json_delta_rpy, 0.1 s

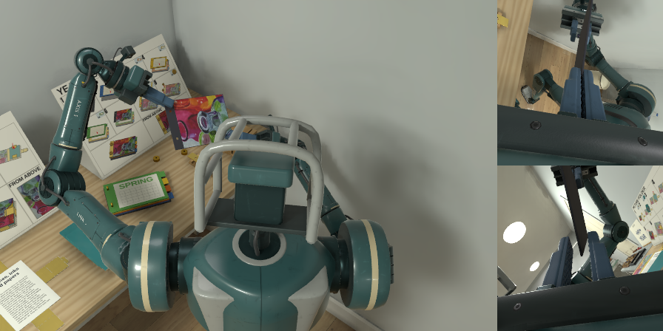R 464 61 223, -25 84 48, 48 54 -69, 20. L 455 216 337, 3 -80 -60, -49 -53 69, 2. Base. Camera -556 30 1071, 73 -1 -68, -1 -100 0

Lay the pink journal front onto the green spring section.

{"right": {"grip": 0.00}, "left": {"grip": 0.00}}
